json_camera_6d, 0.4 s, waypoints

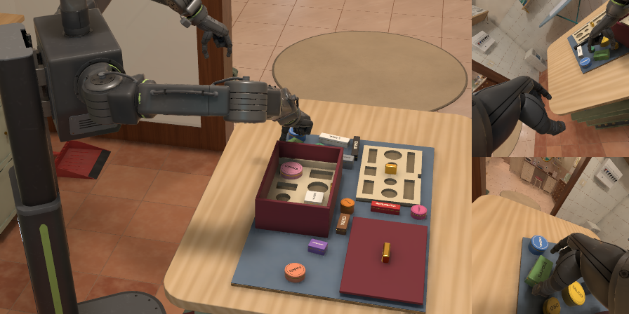R 154 -56 2140, -8 72 69, 70 -46 55, 46, tips 12 -1 105, 12 79 106, 6 36 62, -8 34 55, -18 33 50. L -52 -295 2239, 2 84 54, -99 8 -9, 32, tips 13 -8 104, 12 -70 106, 5 -37 62, -9 -34 55, -18 -33 50. Base. Camera 1180, -2 -84 -54
{"right": {"position": [0.154, -0.056, 2.140], "rotation": [-0.713, -0.529, 0.460, 0.696, -0.456, 0.554], "gripper": 0.046, "thumb": [0.012, -0.001, 0.105], "index": [0.012, 0.079, 0.106], "middle": [0.006, 0.036, 0.062], "ring": [-0.008, 0.034, 0.055], "little": [-0.018, 0.033, 0.050]}, "left": {"position": [-0.052, -0.295, 2.239], "rotation": [0.124, 0.537, -0.835, -0.992, 0.082, -0.094], "gripper": 0.032, "thumb": [0.013, -0.008, 0.104], "index": [0.012, -0.070, 0.106], "middle": [0.005, -0.037, 0.062], "ring": [-0.009, -0.034, 0.055], "little": [-0.018, -0.033, 0.050]}, "base": [0.000, 0.000, 0.000]}

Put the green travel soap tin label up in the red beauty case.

{"right": {"position": [0.156, -0.035, 2.155], "rotation": [-0.713, -0.529, 0.461, 0.697, -0.457, 0.553], "gripper": 0.046, "thumb": [0.012, -0.001, 0.105], "index": [0.012, 0.079, 0.106], "middle": [0.006, 0.036, 0.062], "ring": [-0.008, 0.034, 0.055], "little": [-0.018, 0.033, 0.050]}, "left": {"position": [-0.052, -0.295, 2.239], "rotation": [0.124, 0.537, -0.834, -0.992, 0.082, -0.095], "gripper": 0.032, "thumb": [0.012, -0.008, 0.104], "index": [0.012, -0.070, 0.106], "middle": [0.005, -0.037, 0.062], "ring": [-0.009, -0.034, 0.054], "little": [-0.017, -0.033, 0.050]}, "base": [0.000, 0.000, 0.000]}
